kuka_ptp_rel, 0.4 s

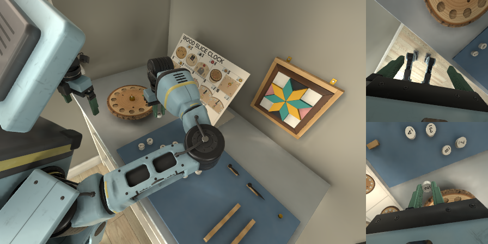R joints 145 45 -92 100 -77 97 0, 537 -234 92, 0 0 -100, -82 58 0, 23. L joints 148 10 -76 107 -65 100 -78, 370 -18 161, 0 0 -100, 0 -100 0, 110. Torso joints 224. Base. Camera 61 -487 624, 66 20 -73, 41 -91 12

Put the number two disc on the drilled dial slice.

R: PTP_REL {A1 -2.24, A2 -14.36, A3 0.52, A4 -14.15, A5 -1.31, A6 -0.87, A7 0.09}
R: GRIP(0.0)
L: PTP_REL {A1 0.07, A2 -0.12, A3 0.01, A4 -0.02, A5 0.03, A6 0.00, A7 0.11}
